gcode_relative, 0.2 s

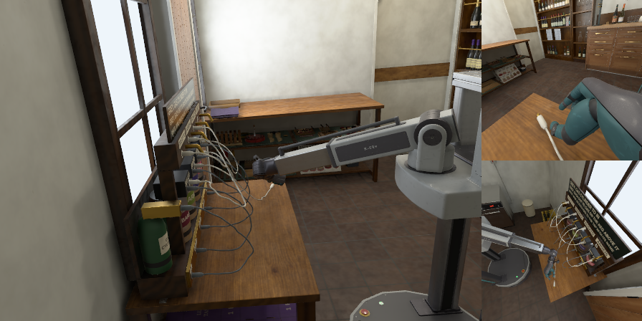R 559 -497 70, 16 -67 -73, -97 -26 2, 11, tips 16 27 122, 15 70 123, 6 37 87, -8 31 79, -18 32 71. Base. Camera 686 1162 798, 2 -94 -34, -100 1 -8

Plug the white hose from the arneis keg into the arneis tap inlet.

G91 G1 X-1.1 Y-3.5 Z-4.2 A-0.4 B0.7 C-0.6 S4.9
M100 (thumb) -0.9 -0.3 0.0
M100 (index) 0.2 -1.1 0.0
M100 (middle) 0.0 -1.0 -0.1
M100 (ring) 0.3 0.2 -0.3
M100 (little) 0.5 -0.1 -0.2
